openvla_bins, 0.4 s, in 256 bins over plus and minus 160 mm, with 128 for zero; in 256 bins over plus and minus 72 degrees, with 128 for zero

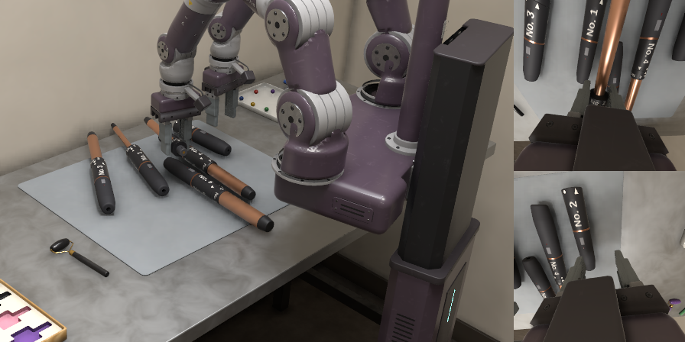R -84 -131 2029, -6 87 49, 62 -35 70, 56. L -175 -54 1832, -6 88 47, 85 -21 49, 34. Base. Camera 1814, 7 -87 -49

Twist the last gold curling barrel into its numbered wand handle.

120 144 112 128 132 131 151 108 129 116 132 89 106 65 128 128 128
